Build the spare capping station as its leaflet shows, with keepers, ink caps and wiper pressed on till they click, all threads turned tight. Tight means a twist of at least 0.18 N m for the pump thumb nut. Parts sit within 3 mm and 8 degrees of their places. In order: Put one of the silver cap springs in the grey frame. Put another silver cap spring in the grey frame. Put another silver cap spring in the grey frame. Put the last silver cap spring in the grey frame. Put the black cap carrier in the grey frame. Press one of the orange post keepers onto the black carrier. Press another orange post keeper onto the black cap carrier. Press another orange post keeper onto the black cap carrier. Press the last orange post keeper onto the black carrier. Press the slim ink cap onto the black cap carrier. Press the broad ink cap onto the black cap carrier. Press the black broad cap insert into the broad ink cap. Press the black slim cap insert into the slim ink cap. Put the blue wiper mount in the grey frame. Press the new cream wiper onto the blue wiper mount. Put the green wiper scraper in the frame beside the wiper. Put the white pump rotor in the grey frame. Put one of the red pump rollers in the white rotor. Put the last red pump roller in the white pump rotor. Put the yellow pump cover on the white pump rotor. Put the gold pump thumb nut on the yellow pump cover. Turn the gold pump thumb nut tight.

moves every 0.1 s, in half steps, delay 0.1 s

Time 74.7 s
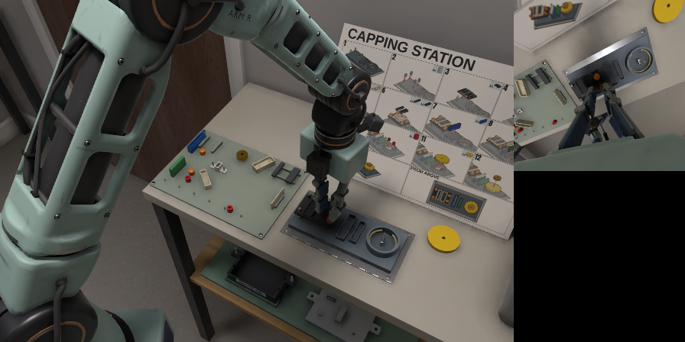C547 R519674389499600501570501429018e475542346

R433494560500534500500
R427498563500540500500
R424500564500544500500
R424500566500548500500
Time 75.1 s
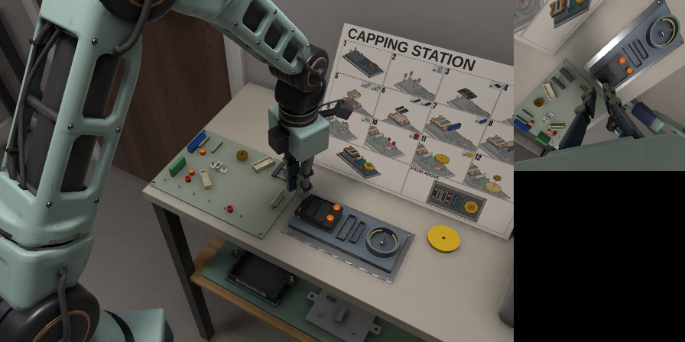C547 R503673402499600501546501411018e465541354

R426500565500550500500
R426500565500552500500
R426500567500554500500
R426500565502552501500
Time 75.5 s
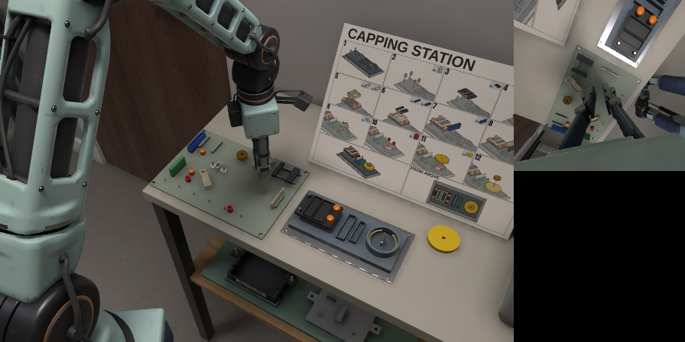C547 R487673417500600500509500400018e453543362

R426500567502552501500
R426502565500552500500
R426502565500548500500
R427502563500544500500
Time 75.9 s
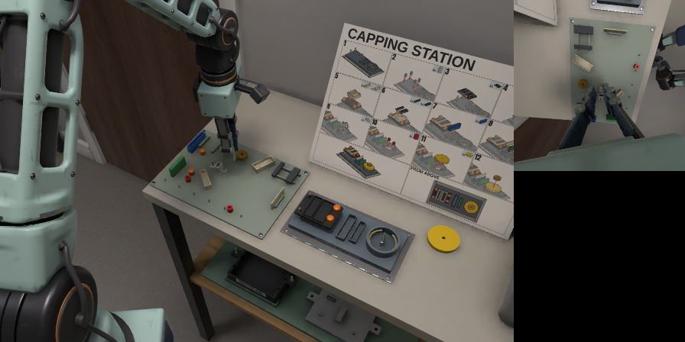C547 R470674431500600500471500404018e442547370

R434506559502536501500
R445512549502528501500
R462520533500522500500
R475528522500516500500
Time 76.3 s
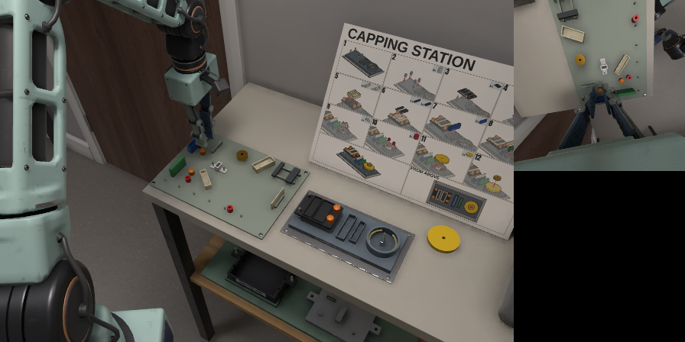C547 R458676441500600500449500414018e434552376

R489528511
R497520503
R500512500
R500508500502500501500
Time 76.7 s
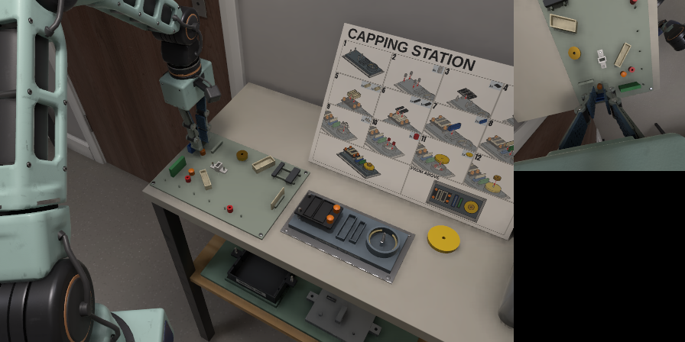C547 R457681443500600500447500415018e433555378

R500506500
hold
hold
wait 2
R500508500
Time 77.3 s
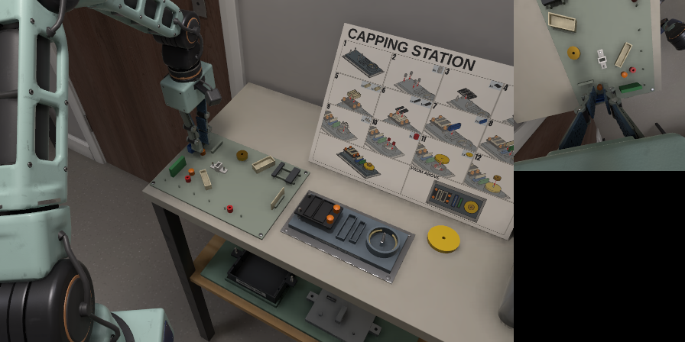C547 R457682443500600501447501415018e433555378

R501516498
R500518500
R500514500
R500510500
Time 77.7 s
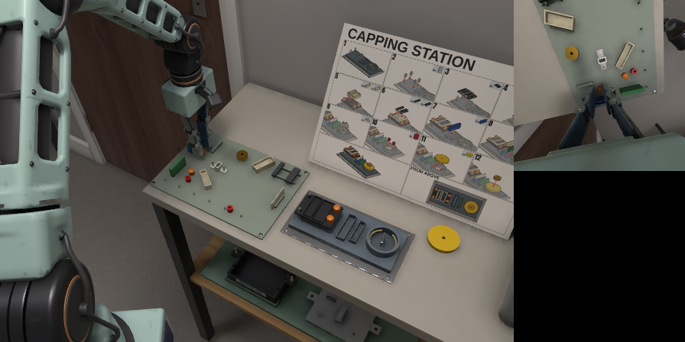C547 R457685442500600501447501415018e433557380

R500510500
R500508500
R500504500
R500502500
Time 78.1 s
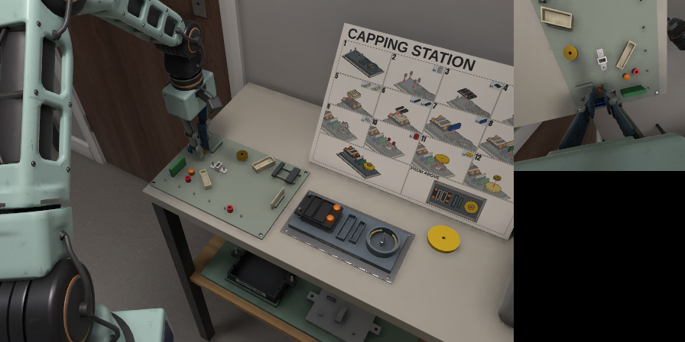C547 R456687442500600501447501415018e433558380

R500502500500500500490
R500500500
hold
hold
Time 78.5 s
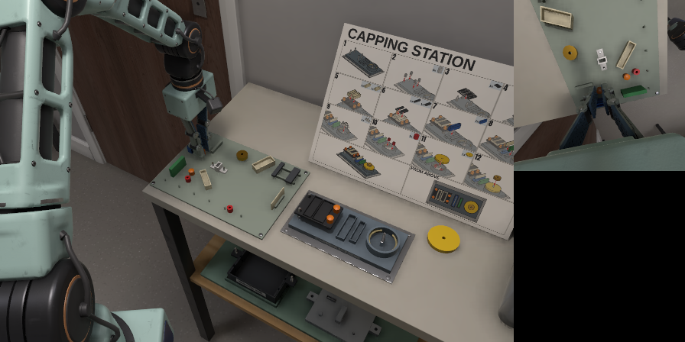C547 R456687442500600501447501415012e433558380

hold
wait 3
R500484500
R502466499
R513450491
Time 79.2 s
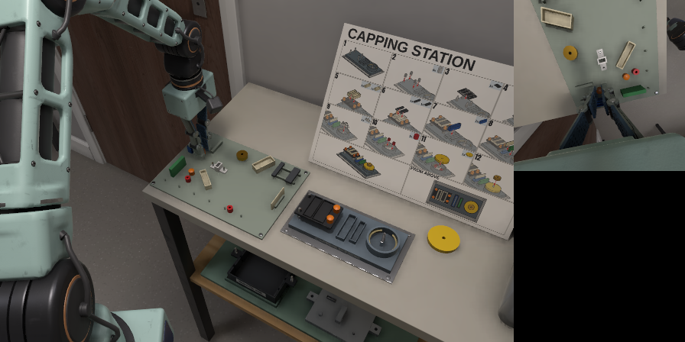C547 R457684443500600501447501415012e433556379

R526442482
R548454463e528464466
R570474449
R578492443
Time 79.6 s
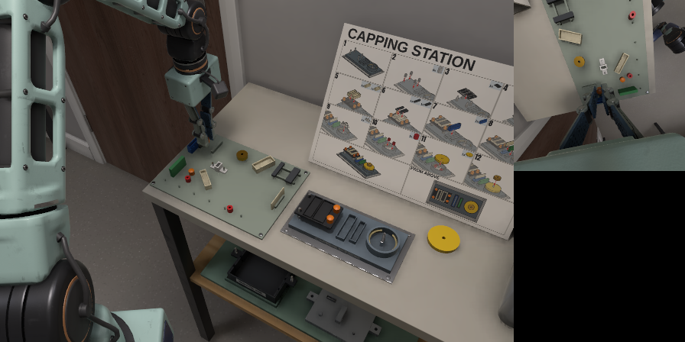C547 R464674437500600501447501415012e438548372

R581498441
R579500441
R581500441
R580500443
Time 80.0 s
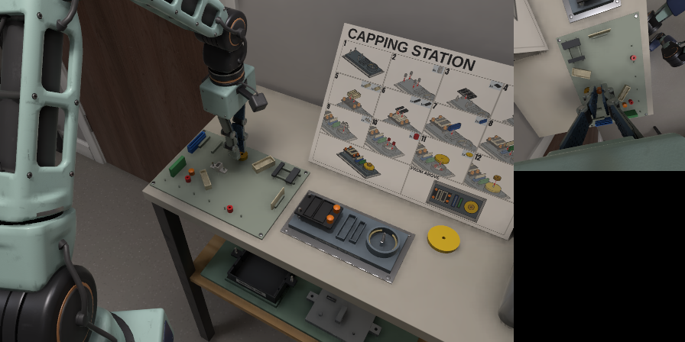C547 R483673424500600501447501415012e447545367

R579500441
R579500441
R578500443
R570500451
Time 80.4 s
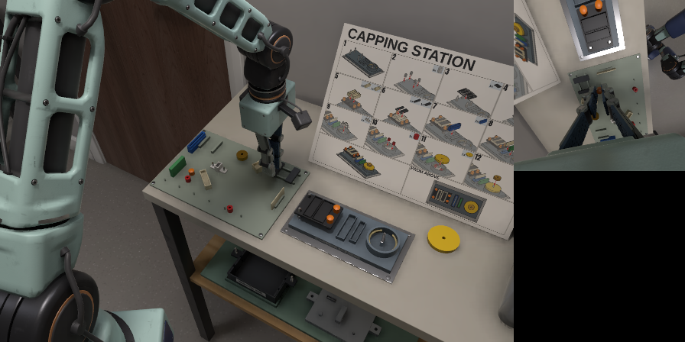C547 R500673411500600501447501415012e456544363

R562500457
R549500464
R537500473
R519508484
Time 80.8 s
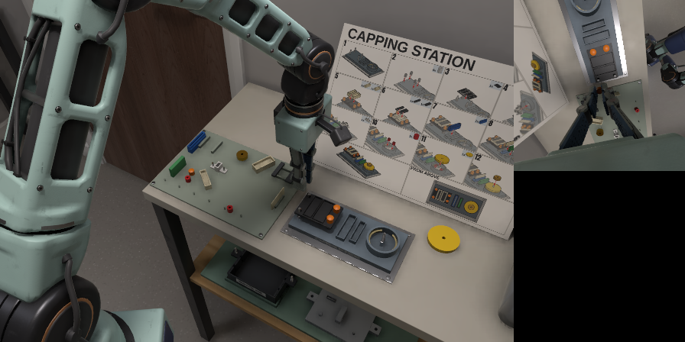C547 R513673402500600501447501415012e462544360

R505514495
R500514500499500498500
hold
R500502500500500500500
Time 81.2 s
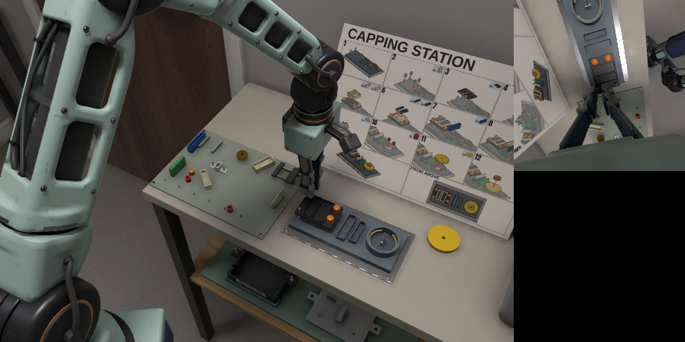C547 R514676401501600501447501415012e463546361

hold
hold
hold
hold
R500504500
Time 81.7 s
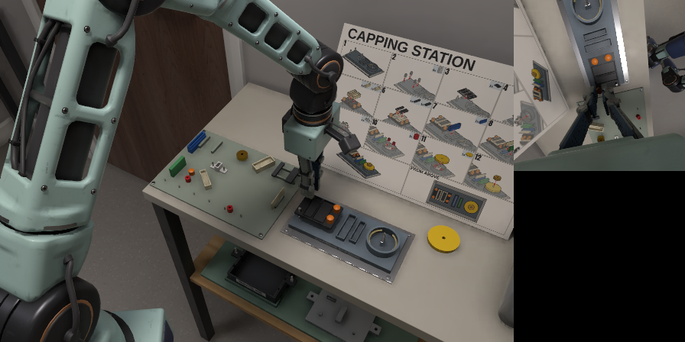C547 R514676401500600501447501415012e463546361

R500506500
hold
R500504500
R500504500
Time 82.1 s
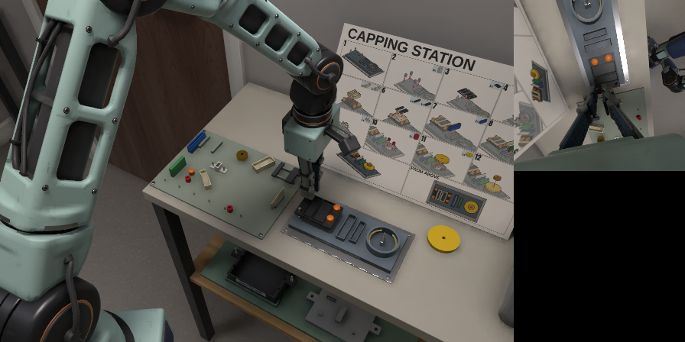C547 R514677401500600501447501415012e464546362

R500506500
hold
R500502500
hold
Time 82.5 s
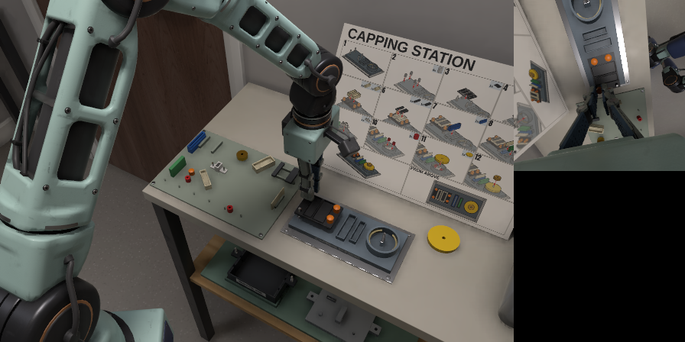C547 R514678401500600501447501415012e464546362

hold
R500506500
R500510500
R500514500
R500516500
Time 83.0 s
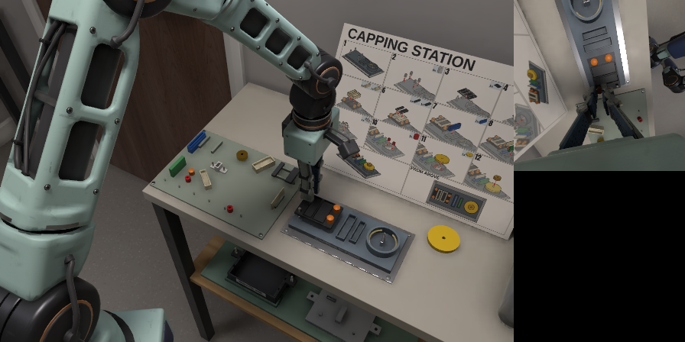C547 R514678401500600501447501415012e464547362

R500520500
R500522500
R500520500
R500518500
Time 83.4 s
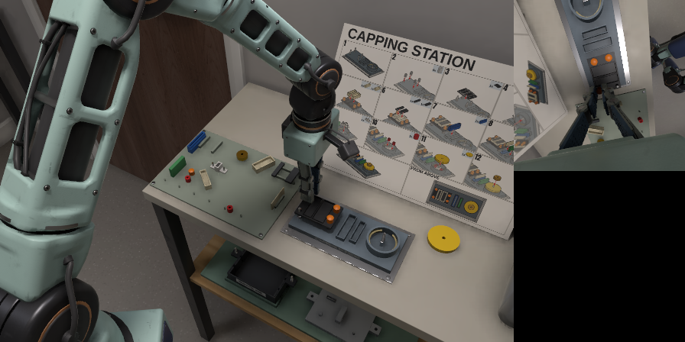C547 R514679401501600501447501415012e465547363

R500510500499500502492
R500502500
R500498500500500500500
R500494500
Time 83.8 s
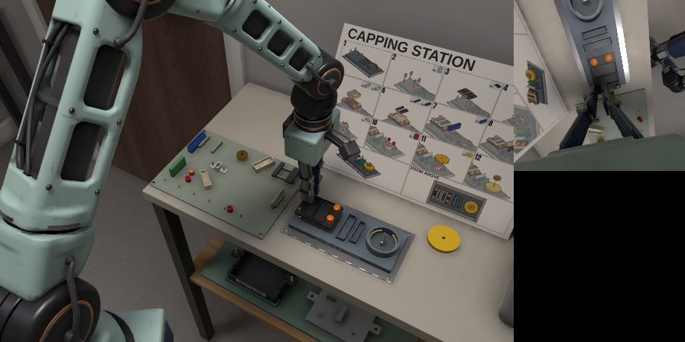C547 R514679401500600501447501415012e464547362

R500492500
hold
hold
R500492500500500500510
R500492500500500500506
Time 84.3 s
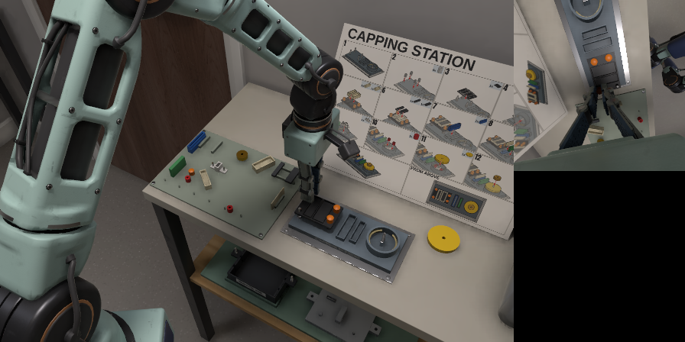C547 R514679401500600500447500415012e464547362

hold
hold
hold
hold
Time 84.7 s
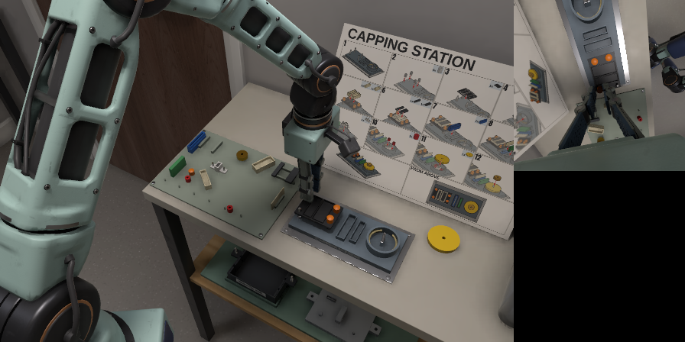C547 R514678401500600501447501415018e464547362

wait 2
R493488502500494500500
R483474508500484500500
R460476518500464500500
R439488527500446500500
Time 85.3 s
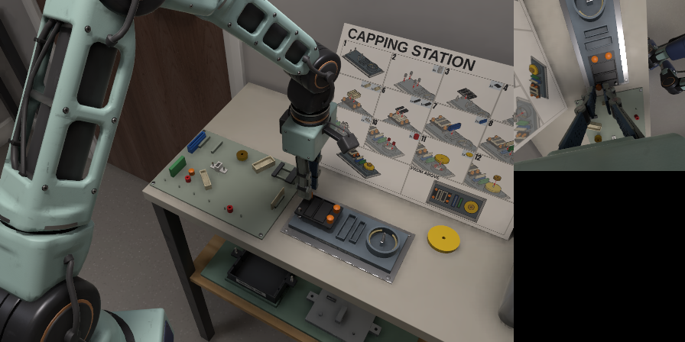C547 R512675402500600501455501411018e461544360

R433496531500436500500
R438498529500432500500
R443500526500432500500
R443500526500432500500
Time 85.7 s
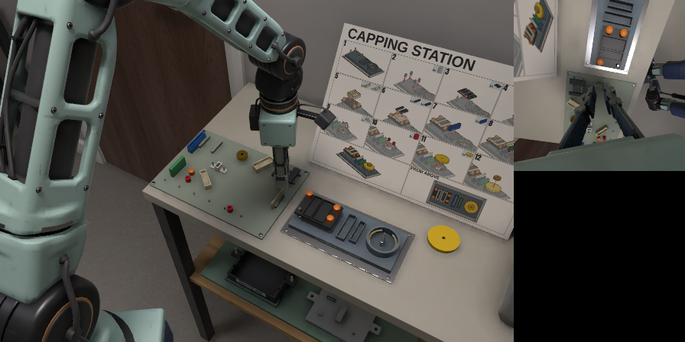C547 R497674409500600501502501400018e457542359

R446500524499434502500
R446500524499432502500
R450500522500434500500e501498496
R450500522500434500500
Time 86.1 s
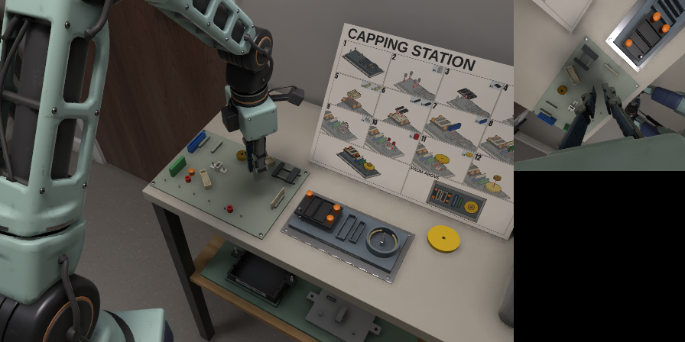C547 R485674414500600500552501414018e456541359

R450500523500434500500
R447500525499432502500
R446500522499432502500
R448500523500434500500
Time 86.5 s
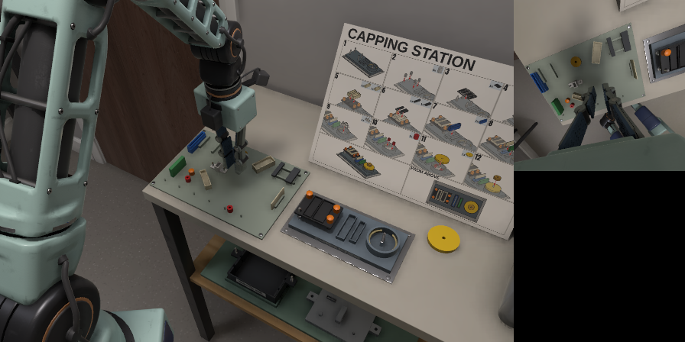C547 R474674419499600500587500451018e456541359

R443500526500434500500
R441500527499432502500
R441504527499434502500
R438508529502438501500
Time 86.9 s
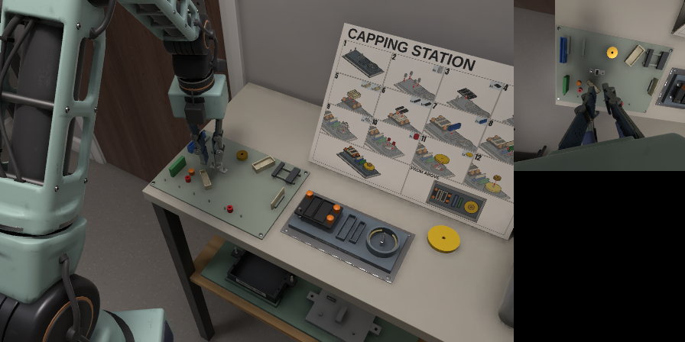C547 R461674424499600499600501500018e454543362

R447516525502450501500
R462522517500462500500
R479524509500478500500
R493520502
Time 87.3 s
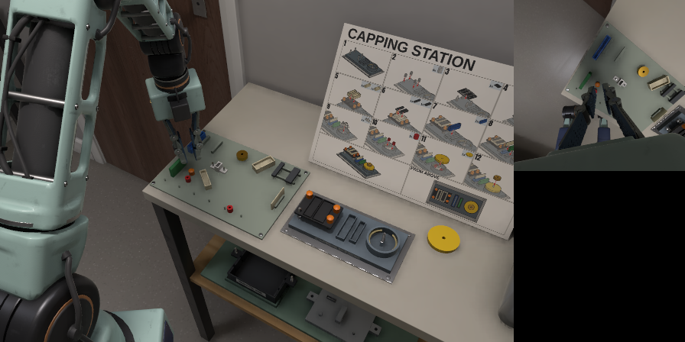C547 R451678429499600499594501535018e453546366

R500514500
R502508499
R501504498
R500502500
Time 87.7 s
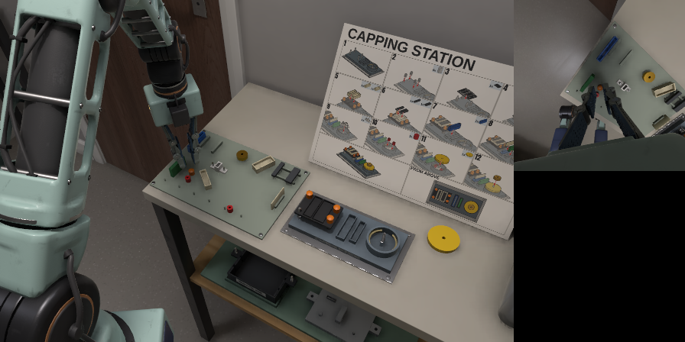C547 R451680429499600500593501536018e453547367

R500502500
hold
hold
hold
R500510500
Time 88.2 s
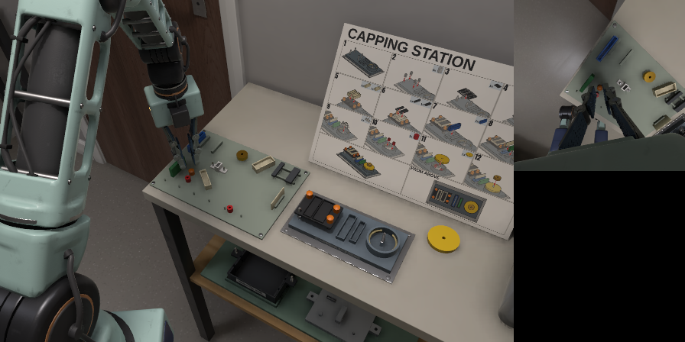C547 R451681429499600500593501536018e454547367

R500520500
R500522500
R500516500
R500514500
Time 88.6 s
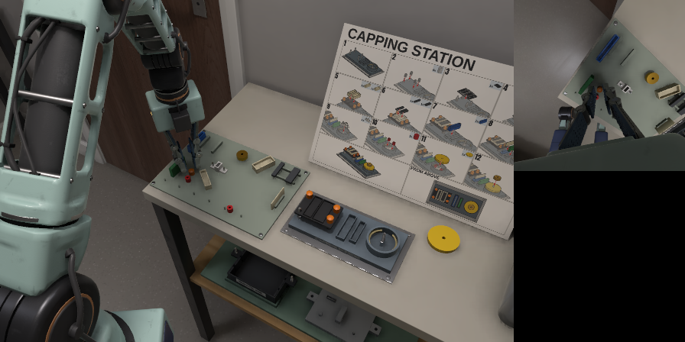C547 R451684428499600500593501536018e454549369

R500512500
R500510500
R500506500
hold
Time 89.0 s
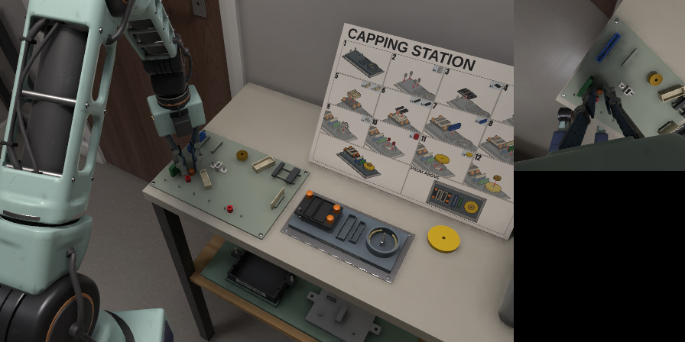C547 R451687428499600500593501536018e454550371

hold
R500500500499500502490
hold
hold
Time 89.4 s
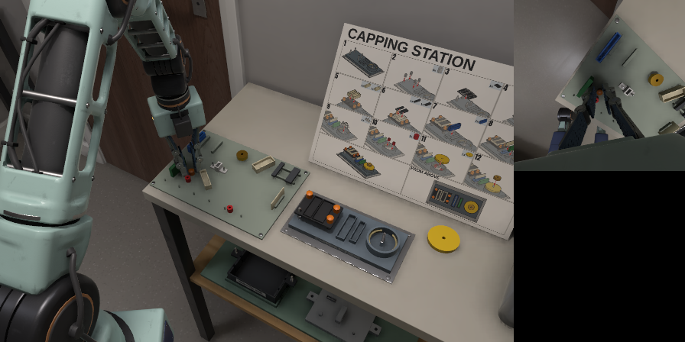C547 R451687428499600499593501536013e455551371

hold
hold
hold
R500484500
R502466501
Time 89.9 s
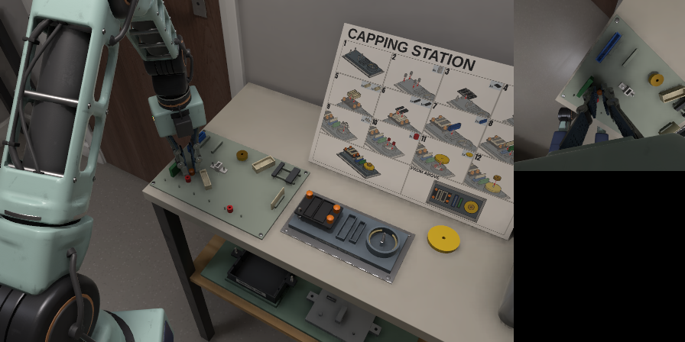C547 R451687428499600499593502536012e454550370

R507446496
R518440488
R543450472500502500500
R568468459
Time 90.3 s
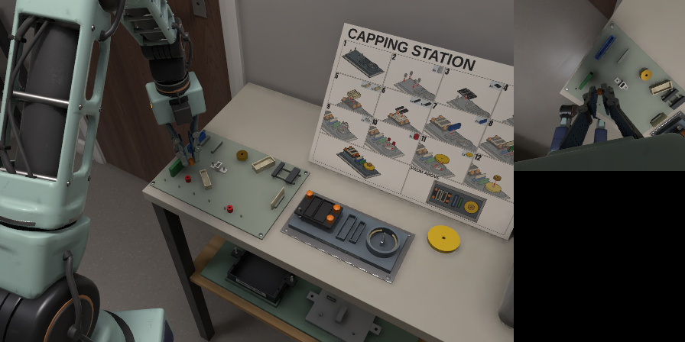C547 R454675427499600500594501535012e455543362

R580486452498502499500
R583496448498502499500
R581502448498502499500
R585500449e536494466
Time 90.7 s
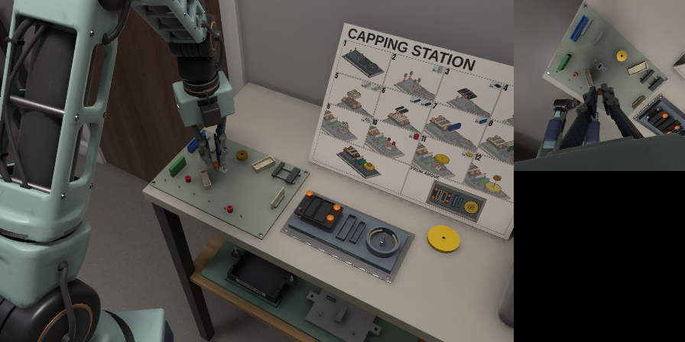C547 R471672416499600500594501534012e462540354

R583500448500504500500e536496466
R580500450e534496468
R580500450499502498500
R580500450499502498500
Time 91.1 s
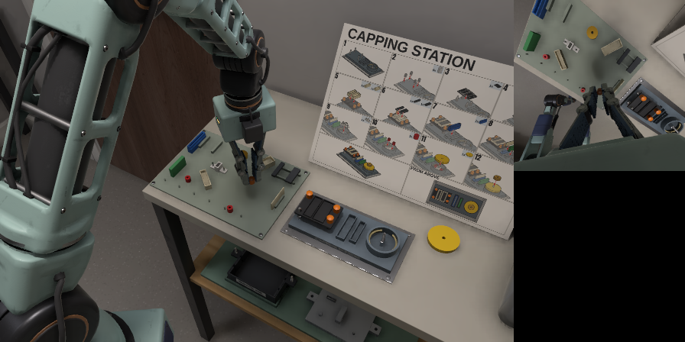C547 R490672405498600500595501532012e470539347

R572502456
R561502461
R548504470498502499500
R535508479
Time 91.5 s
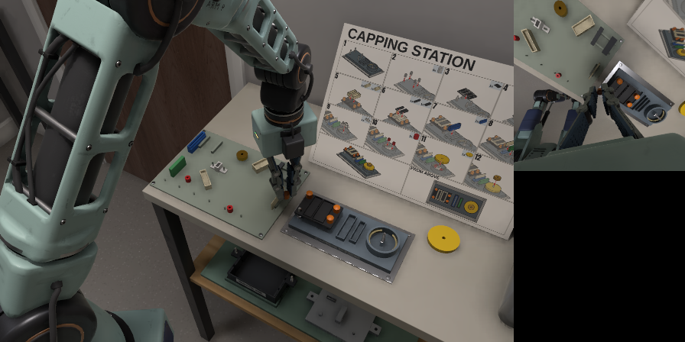C547 R504673396499600500595501531012e475540342

R520514489
R507516498
R500512500
hold
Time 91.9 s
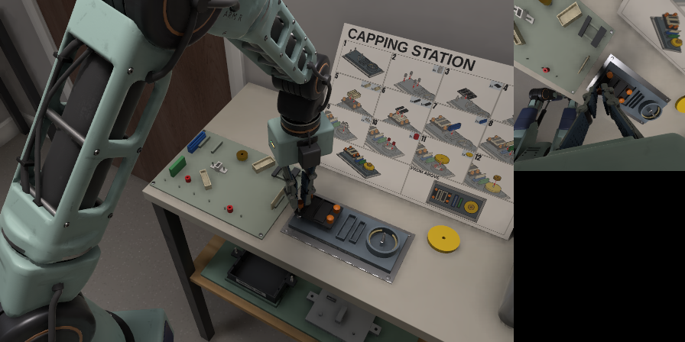C547 R508675394499600499595501530012e477541343

R500502500502500501500
R499502502
hold
hold
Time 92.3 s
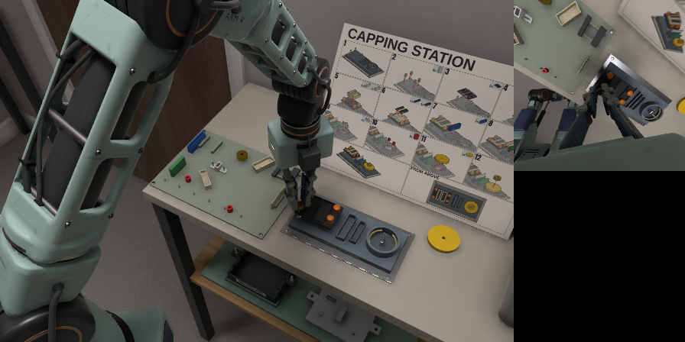C547 R508676394499600500595501530012e477542343

hold
R500502500
R500506500
R499508502
R499508502
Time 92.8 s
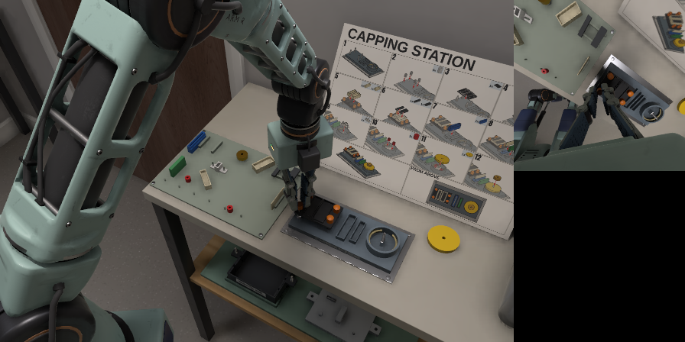C547 R508677394499600500595501530012e478542343

hold
hold
hold
R500504500
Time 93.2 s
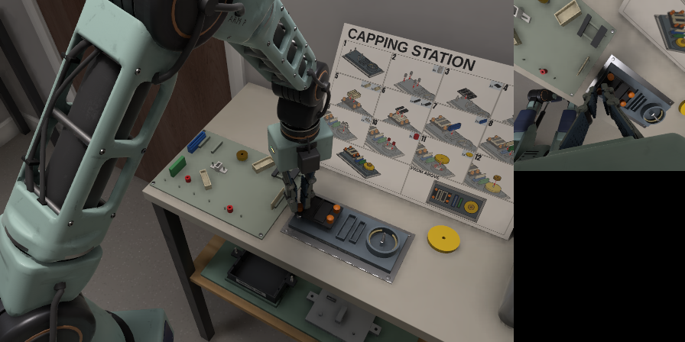C547 R508678394499600500595501530012e478542344

R500510500
R500514500
R500516500
R500520500
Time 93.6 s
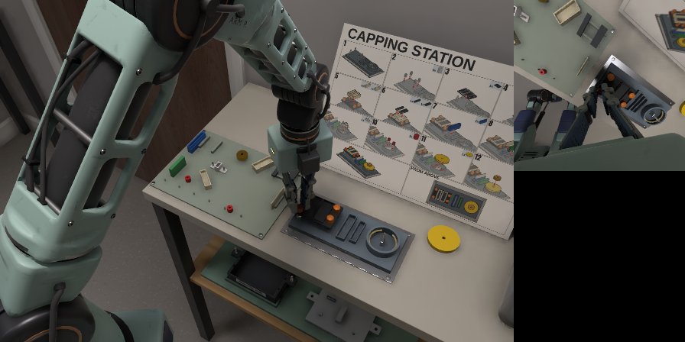C547 R508679394499600500595501530012e479543344

R499522502
R499522502
hold
R500512500
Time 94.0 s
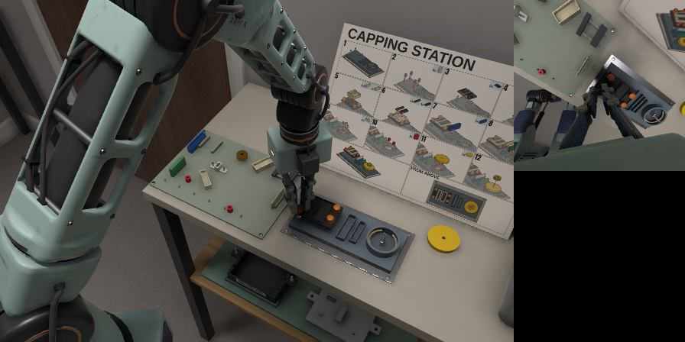C547 R508679394500600500595501530012e479543345

R500504500
R500498500
R499494502
hold
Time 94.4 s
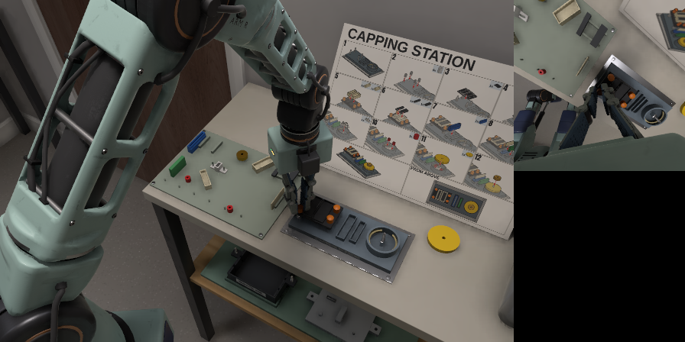C547 R508679394499600500595501530012e478543344

hold
R499494502500500500510
R499494502500500500505
R500496500
R501500498
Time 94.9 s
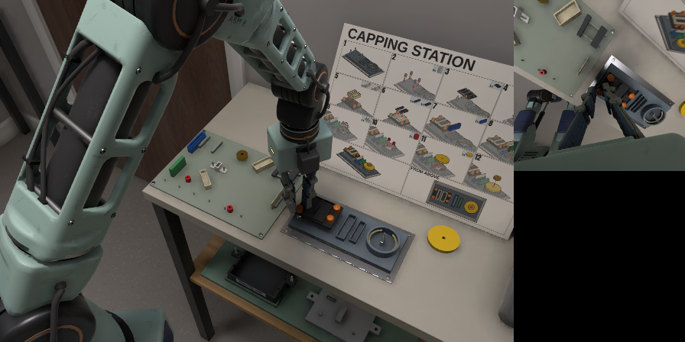C547 R508678394499600500595501531017e478543344

hold
hold
hold
R495488503500504500500
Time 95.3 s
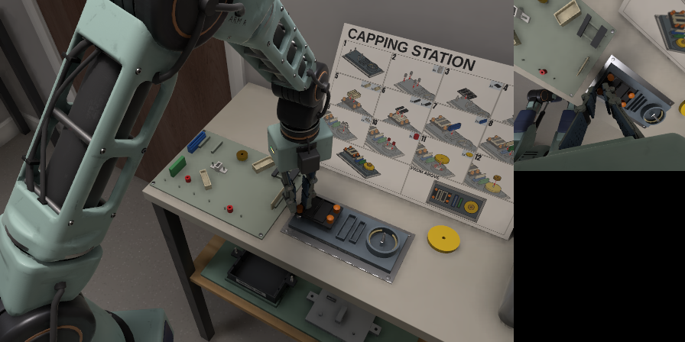C547 R508678394499600500595501530017e478543344

R485474508500510500500
R461476520500528500500
R440486535500548500539
R430494543500558500500
